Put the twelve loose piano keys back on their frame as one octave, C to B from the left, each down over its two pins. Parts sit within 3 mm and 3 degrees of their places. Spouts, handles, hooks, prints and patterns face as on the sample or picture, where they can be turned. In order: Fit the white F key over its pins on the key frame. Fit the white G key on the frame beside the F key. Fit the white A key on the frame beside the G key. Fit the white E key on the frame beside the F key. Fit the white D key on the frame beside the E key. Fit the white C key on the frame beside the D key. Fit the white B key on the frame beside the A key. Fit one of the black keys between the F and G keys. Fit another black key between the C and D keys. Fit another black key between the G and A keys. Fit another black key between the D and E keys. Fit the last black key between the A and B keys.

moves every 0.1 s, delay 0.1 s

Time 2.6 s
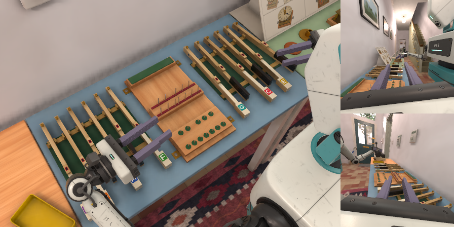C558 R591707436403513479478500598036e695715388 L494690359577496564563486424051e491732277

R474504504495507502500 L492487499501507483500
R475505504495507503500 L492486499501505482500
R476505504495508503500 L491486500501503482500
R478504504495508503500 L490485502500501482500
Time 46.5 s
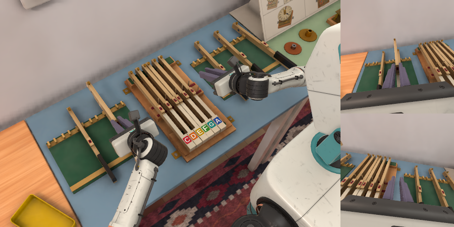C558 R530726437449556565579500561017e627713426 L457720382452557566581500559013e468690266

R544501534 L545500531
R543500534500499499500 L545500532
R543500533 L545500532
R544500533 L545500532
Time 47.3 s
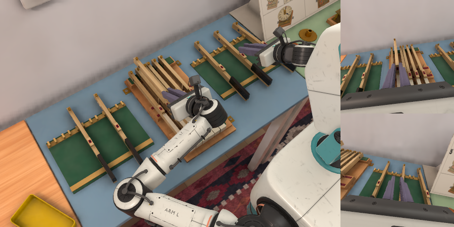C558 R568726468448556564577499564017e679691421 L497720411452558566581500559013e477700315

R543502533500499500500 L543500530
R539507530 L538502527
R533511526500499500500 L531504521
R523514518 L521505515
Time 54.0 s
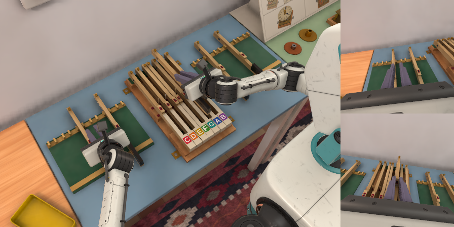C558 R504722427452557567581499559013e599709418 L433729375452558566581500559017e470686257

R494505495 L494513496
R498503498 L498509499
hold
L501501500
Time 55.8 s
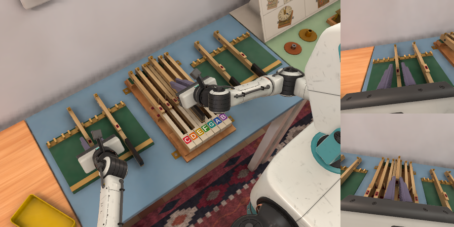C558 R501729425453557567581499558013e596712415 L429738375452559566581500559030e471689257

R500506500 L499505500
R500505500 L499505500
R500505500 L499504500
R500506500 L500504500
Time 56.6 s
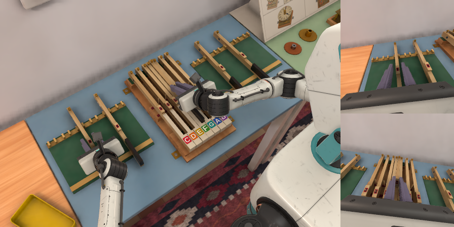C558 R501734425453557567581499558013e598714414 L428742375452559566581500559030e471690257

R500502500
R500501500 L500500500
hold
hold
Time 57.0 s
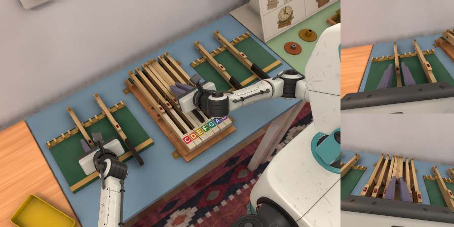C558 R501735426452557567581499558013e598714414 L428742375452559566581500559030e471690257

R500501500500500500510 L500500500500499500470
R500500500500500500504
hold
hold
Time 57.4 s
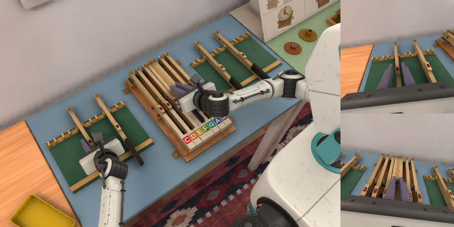C558 R501735426452557567581499558013e598714414 L428742375452558565580500560030e471690257

hold
hold
hold
hold
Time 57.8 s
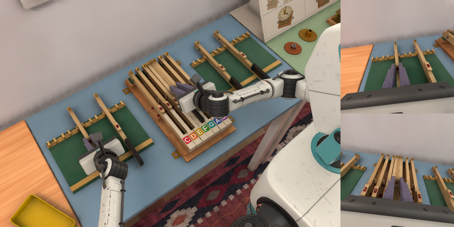C558 R501735426452557567581499558017e598714414 L428742375452558565580500560013e471690257

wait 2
R500495500 L500494500
R500489500 L500486500
R500483500 L500475500
R501480500 L501469501
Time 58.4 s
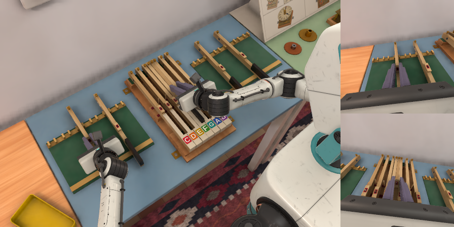C558 R501733426452557567581499558017e598713415 L428739375452559565580500560013e471689257

R505484503 L505466503
R510491507 L510467506
R519495514 L516474511
R528498519 L523483517
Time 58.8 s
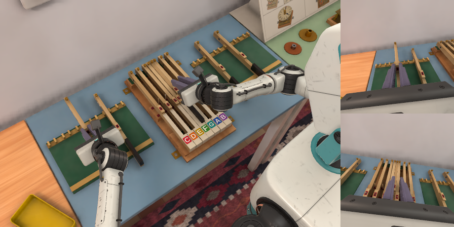C558 R503726427452557567581499558017e598711417 L430725376452559565580500560013e470686257

R537501525499500500500 L530491521
R542501529 L536496525500501500500
R545500530e551502514 L539499527
R545500530 L540501527
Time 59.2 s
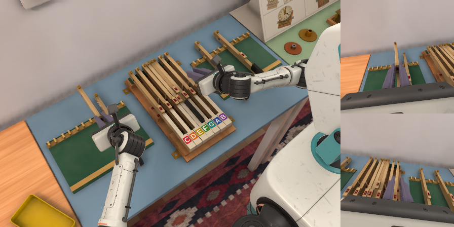C558 R519726438452557567581500558017e615711424 L443720385452559565581500559013e468688267

R545500531500500499500 L541501527
R546500531 L541500528
R546500531 L541500528
R545500531 L540500527
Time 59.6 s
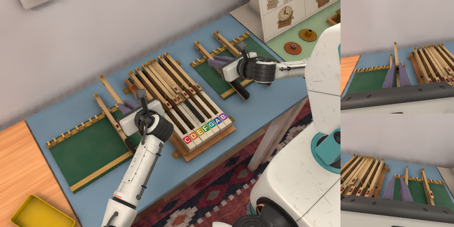C558 R539726451452558566581499559017e639709428 L461720398452559565581500559013e467692284

R545501530 L538500526
R544503529 L535501524501501500500
R538507526 L529502519
R531511521 L523504514
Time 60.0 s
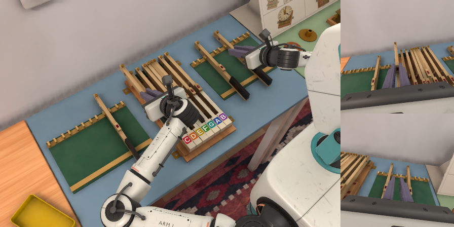C558 R559726465452558566581499559017e665700426 L478721409453559566581500559013e471696302

R522514515 L515505510
R514516509 L508506507
R506513504 L504505503
R502509502 L501503500
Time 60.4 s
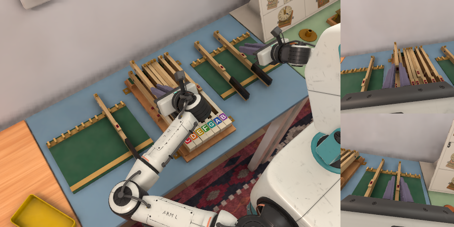C558 R569732472452558566581500559017e676694422 L485723414453558566581500559013e474697310

L500502500
R500501500 L500501500
hold
hold
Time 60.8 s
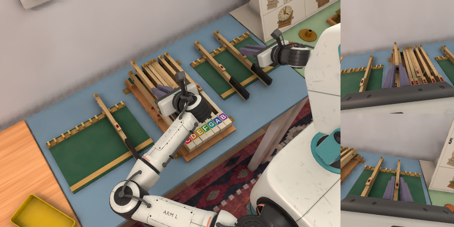C558 R570735473453558566581499558017e676695422 L485724414453558566581499558013e474698310

R500500500499500500513 L500501500500499500500
R500501500 L500503499
R500502501 L500504499
R500503501 L499505500
R500504502 L499505500
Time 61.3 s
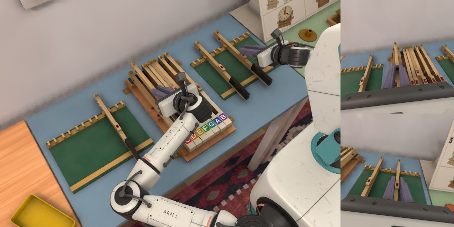C558 R570735473453558566581500558017e676695422 L485725414452558566581499559013e474698310

R500505502 L500505500
R500505502 L500505500
R500505502 L500506500
R499505502 L500506500
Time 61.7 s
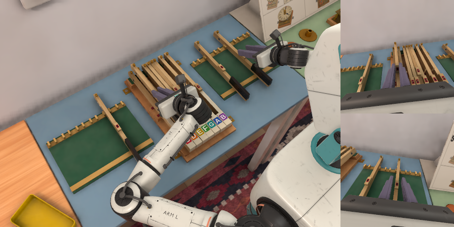C558 R570737473453558566581500558030e676695421 L485727414452558566581499559013e475700309

R499504502 L500505500
R500504501 L500505500
R500505501 L500506500
R500505501 L500506500
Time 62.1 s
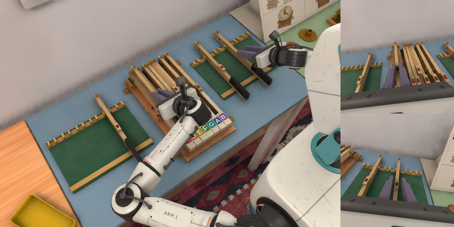C558 R569739474453558566581500559030e676696421 L485729414452558566581499559013e475701309

R500504501 L500505500
R500504500 L500505500
R500504500 L500505500
R500504500 L500505500
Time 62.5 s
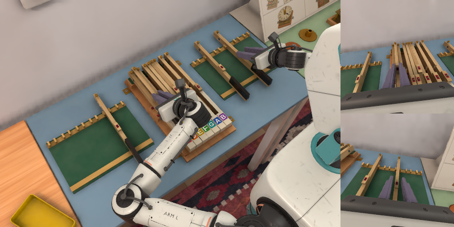C558 R569741475453558566581500558030e676697421 L485732414452558566581499559013e475702309

R500503500 L500506499
L500506499
L500504500
R500500500
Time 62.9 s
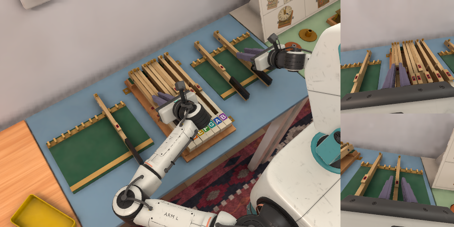C558 R569742475453558566581500558030e676697421 L485735414452558566581499559013e476703308

hold
hold
R500500500500500500470 L500500500500500500510
L500500500500500500504
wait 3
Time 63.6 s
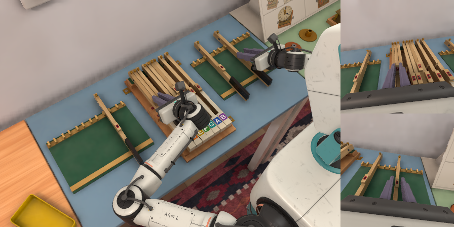C558 R569742475453558566581500558015e676697421 L485735414452558566581499559013e476703308

hold
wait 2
R501494500 L500495500
R500486500 L500489500
R499475500 L500483500
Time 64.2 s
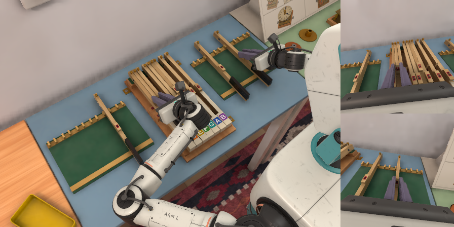C558 R569741475453559566581500558013e676697421 L485734414452558566581499559017e475703308

R498469498 L500481499
R492466494 L498484498
R484467489 L494491496
R473474482 L488496493
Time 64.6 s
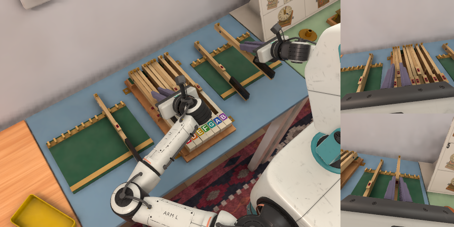C558 R568729473453559566581500558013e674694423 L485727414452558566581499559017e474699309

R465482476 L485498489
R459491472 L480500484
R456498469 L476500482
R455500468 L474501481500501500500
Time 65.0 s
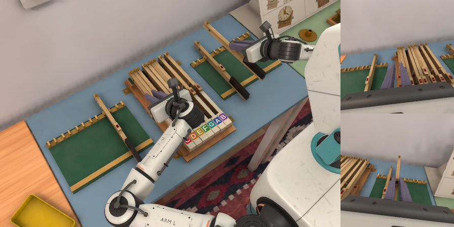C558 R554720463453559566581500558013e657700429 L478726409452558566581499559017e471698302

R455500468 L473500480
R455500468 L473500480
R455500469 L474500480
R455500469 L474501480
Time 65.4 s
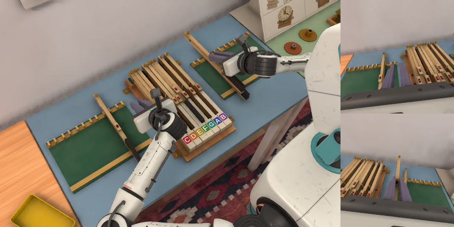C558 R536721451453559566581500558013e631707430 L468726401453558566581499558017e468695287

R456501469 L474502481
R460502471 L478507484500501500500
R466504476 L482512487
R476505483 L488515491
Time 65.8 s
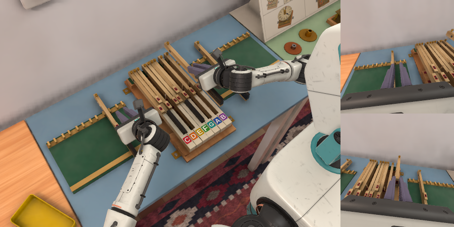C558 R517721437453559566581499558013e608707424 L457726393453558566581499558017e468693275

R486505490 L493515495
R494505496 L497512498
R498504499 L499508499
L500504500
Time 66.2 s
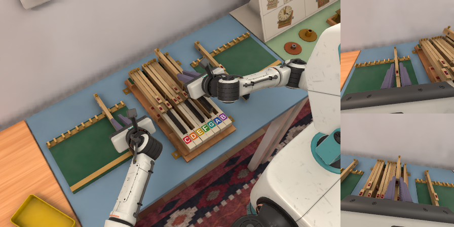C558 R507723430453558566581500558013e601708420 L452733389453558567582499558017e468694271

R500500500
hold
L500500500
R500500500 L500500500500500500513
R500502500e500504498 L500501500
R500504500
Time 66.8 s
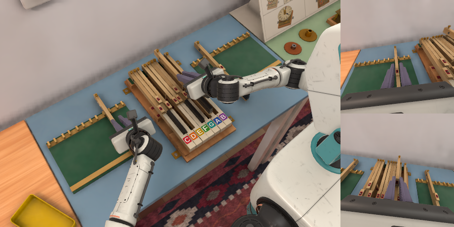C558 R507724430453558566581500558013e601708420 L452734389453558567582499558017e468694271

R500505500 L499503501
R501505500 L498504501
R501506500500500499500 L498504500
R500506500 L498504500
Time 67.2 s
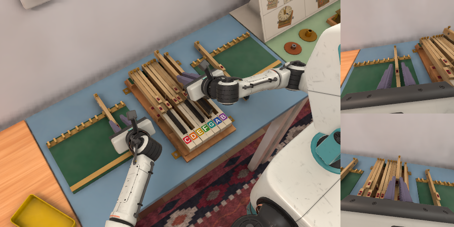C558 R507726430453558566581500558013e602710420 L452736389453558567582499558030e469695271

R500506500 L498505501
R500505500 L499505501
R500505500 L498504501
R500505500 L498505501
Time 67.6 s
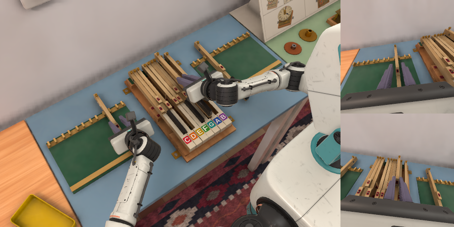C558 R507728430453559566581499558013e602711419 L451737390453558567582499558030e469695271

R500506500 L499505501
R500506500 L499505500
R500505500 L499504500
R501505500 L500504500
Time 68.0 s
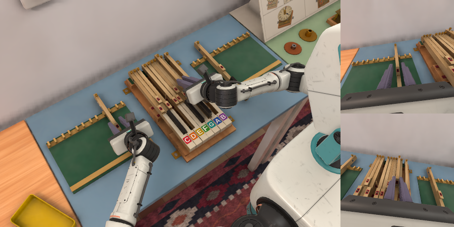C558 R507731430453559566581499559013e603712419 L450739390453558567582499558030e469696271

R501506500 L500504500
R500506500 L500504500
R500505500 L500503500
R500505500 L500502500
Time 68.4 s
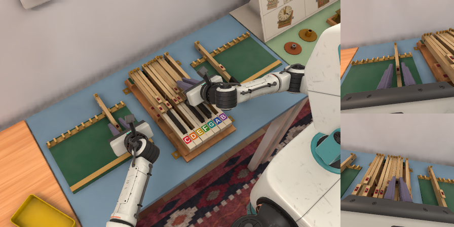C558 R507733430453559566581499559013e604713419 L450741390453558567582499558030e469697271

R500505500
L500501500
hold
hold
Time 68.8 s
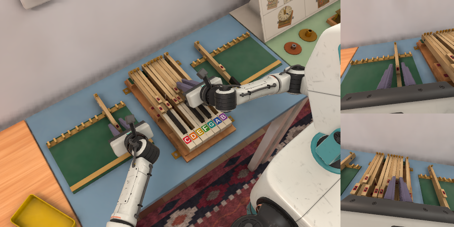C558 R507735430453558566581499558013e604713419 L450742390453558567582499558030e469697271

R500501500500500500510 L500500500500500500470
R500501500500500500504
hold
R500500500
hold
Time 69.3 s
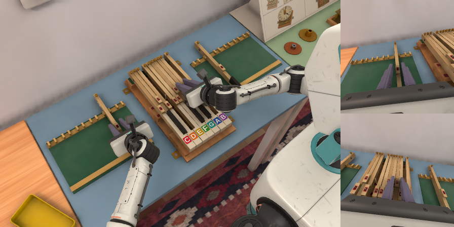C558 R507735430453558566581499558017e604714418 L450742390453558567582499558030e469697271

hold
hold
hold
R500494500 L500493500
R500488500 L500485500
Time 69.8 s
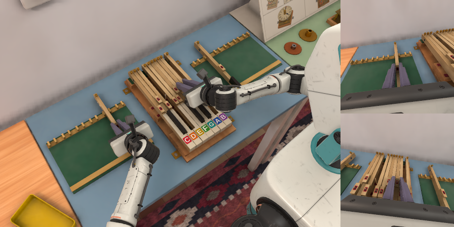C558 R507735430453558566581499558017e604713419 L450742390453558567582499558013e469697271

R500483500 L501476501
R501481501 L503469502
R506485504 L509466506e496487509
R513490508 L516467511e496490517
